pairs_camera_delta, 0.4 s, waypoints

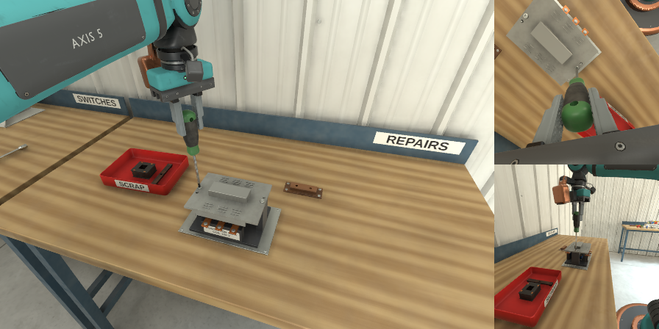R -118 -80 536, 2 80 59, -75 40 -53, 31. Base. Camera 515, -2 -81 -59

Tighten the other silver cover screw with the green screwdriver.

position x=-4 y=+2 z=+1 rotation rx=+0.7 ry=+44.9 rz=+33.3 grip=-31 | base forward=+0 left=+0 turn_left=+0.0
